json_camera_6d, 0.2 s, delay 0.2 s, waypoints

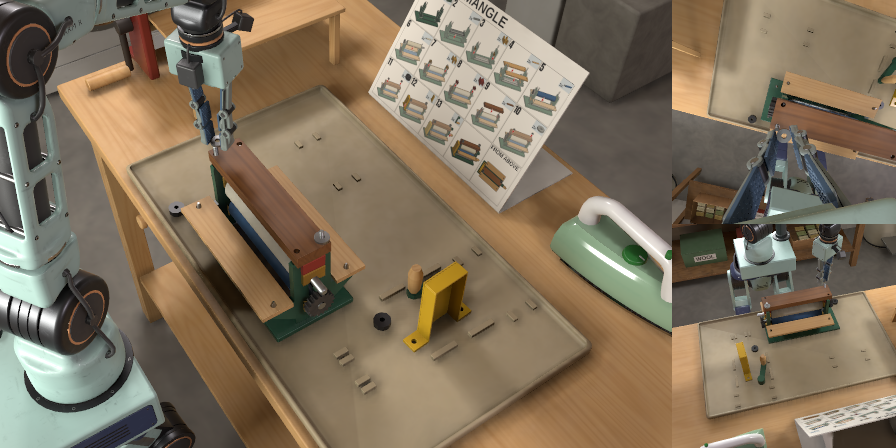R -190 -144 1276, 0 67 75, 91 31 -29, 23. Base. Camera 1112, 0 -66 -75
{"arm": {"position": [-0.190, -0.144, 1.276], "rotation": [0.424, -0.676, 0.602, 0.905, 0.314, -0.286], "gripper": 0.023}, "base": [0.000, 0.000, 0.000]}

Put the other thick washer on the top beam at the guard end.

{"arm": {"position": [-0.197, -0.145, 1.289], "rotation": [0.427, -0.677, 0.599, 0.904, 0.320, -0.283], "gripper": 0.000}, "base": [0.000, 0.000, 0.000]}
